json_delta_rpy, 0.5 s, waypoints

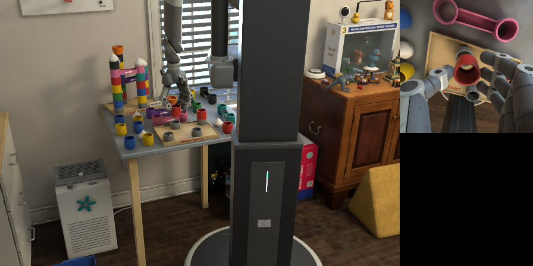R 409 324 841, 0 0 -100, 56 -83 0, 42, tips 0 -33 176, 30 31 178, 0 33 179, -30 31 178. Base. Camera -1356 247 1526, 91 -2 -42, -2 -100 -1

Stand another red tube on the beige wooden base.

{"arm": {"position": {"x": -4.2, "y": 3.6, "z": -9.2}, "rotation": {"roll": 0.3, "pitch": 0.1, "yaw": -0.8}, "grip": 0.18, "thumb": {"thumb_x": 0.0, "thumb_y": 1.3, "thumb_z": -0.1}, "index": {"index_x": 0.0, "index_y": -0.7, "index_z": 0.2}, "middle": {"middle_x": 0.0, "middle_y": -3.6, "middle_z": -0.8}, "ring": {"ring_x": 0.0, "ring_y": -0.7, "ring_z": 0.2}}}
